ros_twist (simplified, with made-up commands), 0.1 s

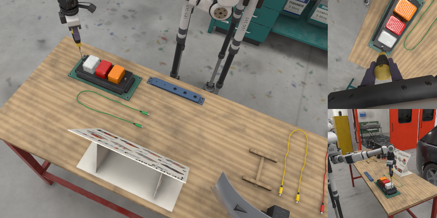R 543 -581 239, 0 -1 -100, 85 53 -1, 31. Base. Camera 1334 -111 1106, -52 -4 -86, -20 98 8

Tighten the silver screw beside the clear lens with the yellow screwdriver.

twist: {linear: {x: -0.004, y: 0.004, z: -0.041}, angular: {x: 0.00, y: 0.00, z: 0.00}}
gripper: {position: 0.021}
cmd_vel: {linear: {x: 0.000, y: 0.000}, angular: {z: 0.00}}
